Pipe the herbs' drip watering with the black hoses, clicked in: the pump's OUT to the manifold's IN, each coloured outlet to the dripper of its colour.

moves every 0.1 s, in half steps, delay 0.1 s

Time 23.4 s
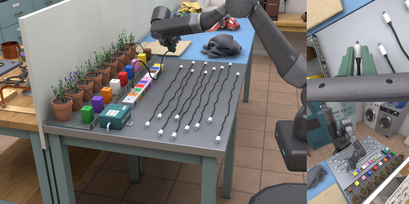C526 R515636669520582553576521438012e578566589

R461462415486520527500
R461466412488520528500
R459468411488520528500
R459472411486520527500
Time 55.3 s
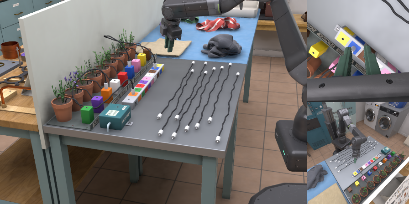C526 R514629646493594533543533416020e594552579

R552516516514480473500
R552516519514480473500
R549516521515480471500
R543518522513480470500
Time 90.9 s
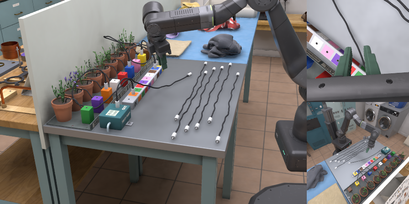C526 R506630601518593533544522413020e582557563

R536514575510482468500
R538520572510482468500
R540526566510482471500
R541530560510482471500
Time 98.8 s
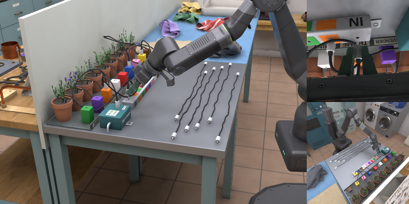C526 R471645570437575519471500404012e586555553

R501512498
R502514501498500499500
R502522501499500497500
R504530501499500494500
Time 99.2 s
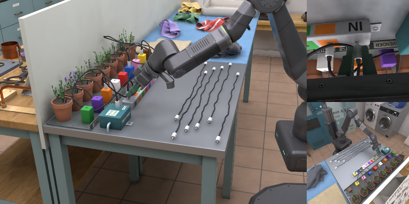C526 R471648570437576519471500404012e584556553

R504540498497500493500
R506550499497500491500
R504546501
R504544501
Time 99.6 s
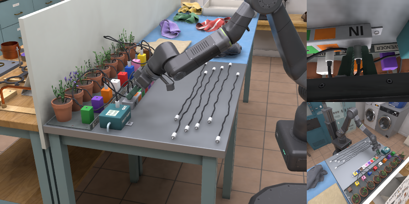C526 R471650570437575519471500404013e583556553

R503530499499500494500
R503514499499500497500
R503502499498500499500
R502494501499502502500
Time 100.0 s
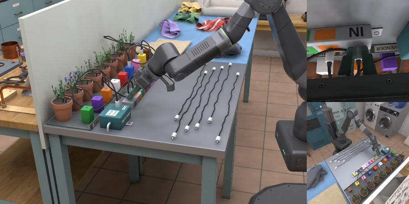C526 R471650570437575519471500404012e584556553

R500492500
hold
R501492498
hold
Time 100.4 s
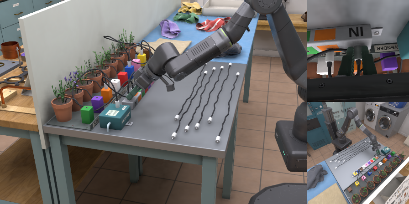C526 R471650570437575520470500405012e584556553

R501492498501498503511
hold
hold
hold
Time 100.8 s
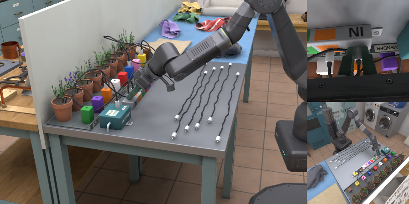C526 R470650570436575519471500404021e584556553

R507494500
R529470493498502499500
R551444486493506495500
R552444485486512493500
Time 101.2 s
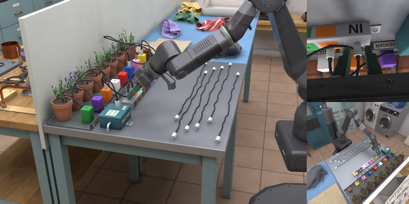C526 R474645569437575519470499405023e591551553

R540460488476518489500
R534470489473522486500
R533470487471522485497
R533468487471522485500
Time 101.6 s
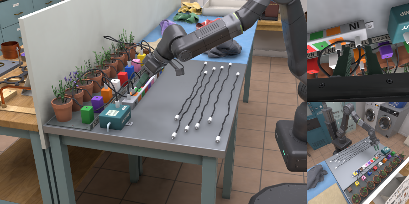C526 R483636566446583514456486411023e599547553

R534468489471522485500
R534468489471522485500
R534470489471522485500
R533476491473522486500
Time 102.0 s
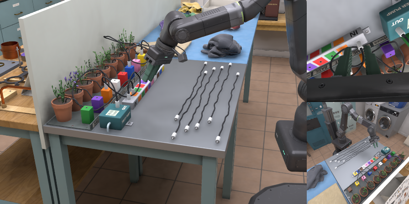C526 R491628563458591501438472426020e603545555

R534484492473524486500
R536492493471522485500
R537496496470522487500
R538504497472522488500
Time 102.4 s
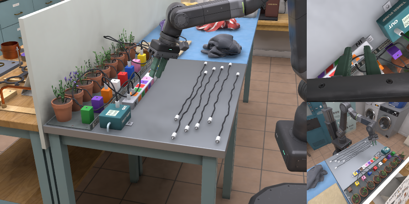C526 R497627562466593490426466442020e606544557

R539510500473522486500
R539518500471522485500
R538522502471522485500
R539522503471522485500
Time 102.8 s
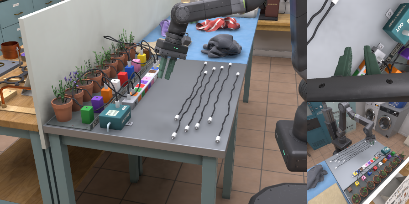C526 R505630561472593475414465464020e608543560

R539522503472522488500
R539522503472522488500
R539522503471522485500
R538522502471522485500
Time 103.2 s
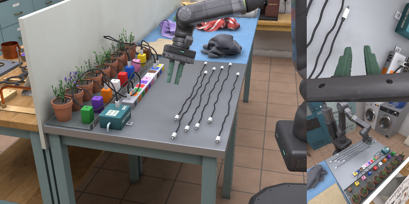C526 R514635562476588460406468486020e609543563

R534522499473522486500
R529522493473522486500
R521524488471522485500
R510524482470522487500
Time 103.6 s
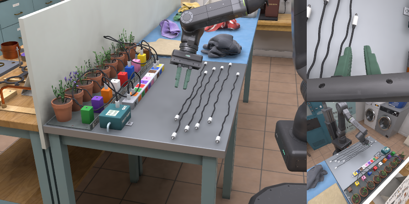C526 R520640561477581446403478509020e608543566

R501522477472522488500
R494522469473522486500
R490524464473520486500
R489528463478516490500
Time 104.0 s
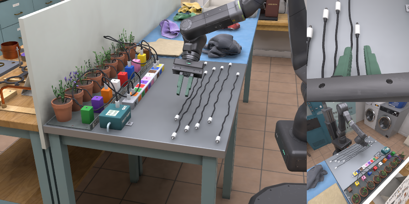C526 R520645555475570433404492528020e602546568

R488526465483512493500
R493514478491508496500
hold
R503498499
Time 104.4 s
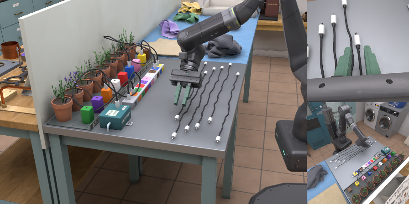C526 R517650550473564428407500536020e599548569

hold
hold
hold
R491514474500492500500
R482530452500484500500
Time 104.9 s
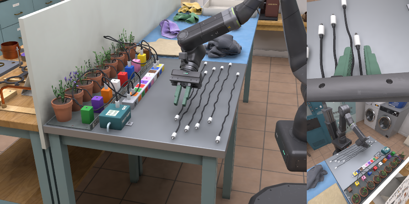C526 R517650549473564428407500536020e597548568

R481532453
R490522469
R499510484501500503500
R499504497
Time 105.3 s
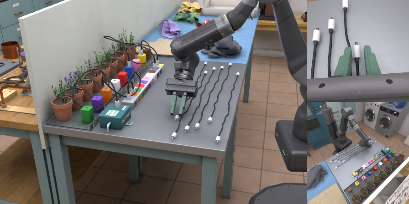C526 R514656540478564427404500529020e591551566

R493498503
R487498505
R489498505
R497500501
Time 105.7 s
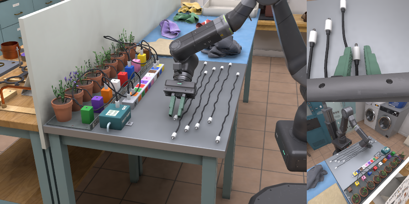C526 R512656541477564427404500529020e590552566

R501502498500500500500
R503506499
R502506501
R502506501
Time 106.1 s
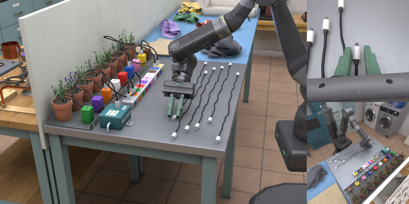C526 R512657541477564427404500529020e589553566

hold
hold
R503500499500500500480
hold
hold
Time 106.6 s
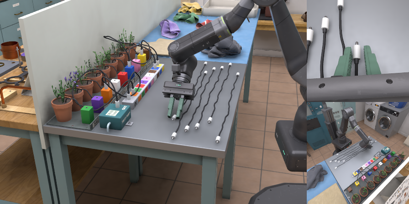C526 R512658541477564427404500529020e589553567

hold
hold
hold
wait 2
R499466504509494504500
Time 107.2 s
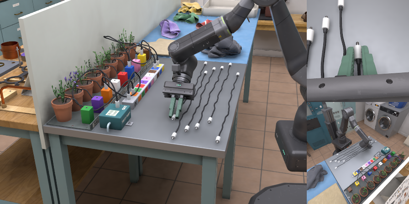C526 R512658541478564427404500529012e589553567

R499438509516488509500
R496444519523482513500
R491474530525480513500
R488490535527478514500
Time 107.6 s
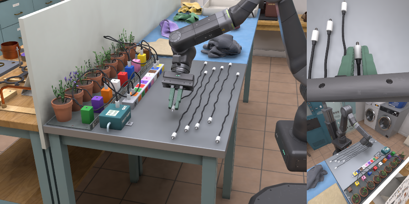C526 R511648544480572433402490519012e595549564

R488492535526478515500
R488490535526480515500
R488490535527480514500
R487488537527478514500
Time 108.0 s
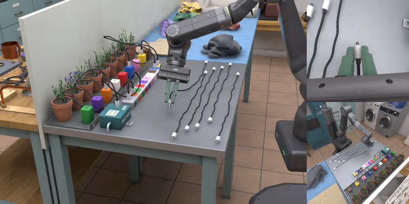C526 R508647552481582446403478500012e596549564

R487490537527478514500
R487490537529480515500
R488488535529480515500
R488488535527478514500
